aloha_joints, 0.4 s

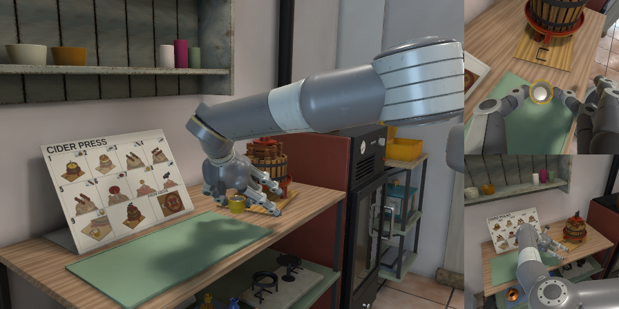R joints -83 93 -77 89 36 70 138, 609 216 69, 29 -57 -77, -87 -50 5, 39, tips 0 -33 175, 30 105 171, 0 29 178, -30 104 172. Torso joints 704. Camera -27 891 381, 68 -70 -20, -72 -70 0
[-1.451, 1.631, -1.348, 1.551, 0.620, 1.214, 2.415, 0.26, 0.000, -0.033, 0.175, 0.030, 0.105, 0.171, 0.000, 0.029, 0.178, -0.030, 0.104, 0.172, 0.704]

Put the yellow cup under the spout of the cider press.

[-1.455, 1.605, -1.362, 1.562, 0.596, 1.230, 2.399, 0.16, 0.000, -0.024, 0.173, 0.030, 0.096, 0.176, 0.000, 0.014, 0.173, -0.030, 0.096, 0.176, 0.704]
